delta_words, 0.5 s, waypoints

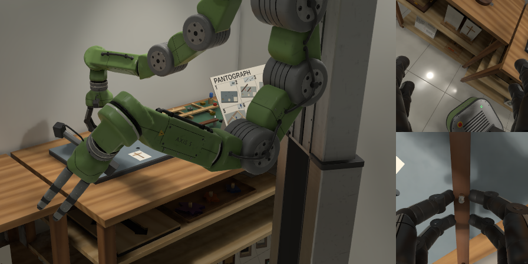R -322 719 1770, 0 100 0, -100 0 -4, 14, tips 18 -15 146, 18 15 145, -18 15 146, -18 -15 146. L -248 517 983, -52 73 44, 32 -31 90, 126, tips 18 74 147, 18 -74 147, -18 -74 147, -18 74 147. Base. Camera 809, 1 38 93, 100 -2 0

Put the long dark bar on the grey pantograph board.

R right 1 down 19 near 2 tipaway 0 close 14t500522490i500471484m500471485r500530484 L right 0 B500500500
